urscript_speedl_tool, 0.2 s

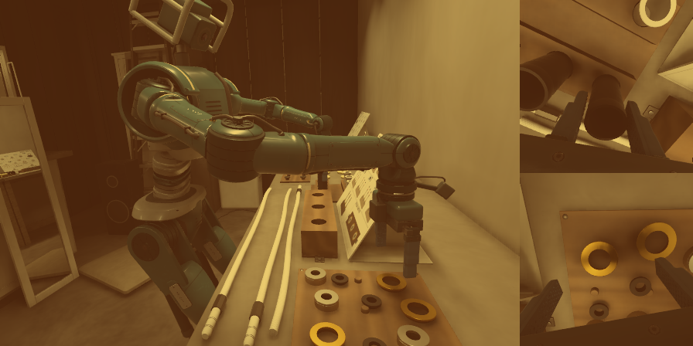R 246 310 546, 1 100 0, 4 0 -100, 110. L 232 300 1165, -1 100 0, 5 0 -100, 44. Base. Camera 388, -2 23 97, 100 7 0

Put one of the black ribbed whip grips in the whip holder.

speedl(in_tool([0.000, 0.000, 0.000, 0.00, 0.00, 0.00]), a=5) # right
rq_move(0) # right
speedl(in_tool([0.000, 0.000, 0.000, 0.00, 0.00, 0.00]), a=5) # left
rq_move(245) # left
set_base([0.000, 0.000, 0.00])
